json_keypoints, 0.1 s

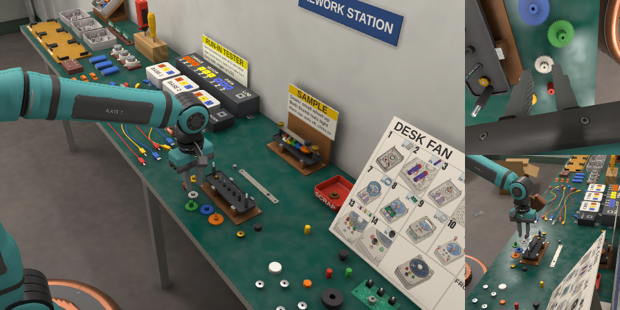R 522 -184 845, 0 0 -100, -98 21 0, 24. Camera -124 -869 1639, 61 52 -60, 64 -76 0
{"arm": {"points": [521.8, -183.7, 965.2, 543.4, -188.3, 845.2, 500.2, -178.9, 845.2]}}

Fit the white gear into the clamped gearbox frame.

{"arm": {"points": [520.9, -181.8, 957.1, 542.0, -187.5, 837.0, 499.4, -175.9, 837.1]}}
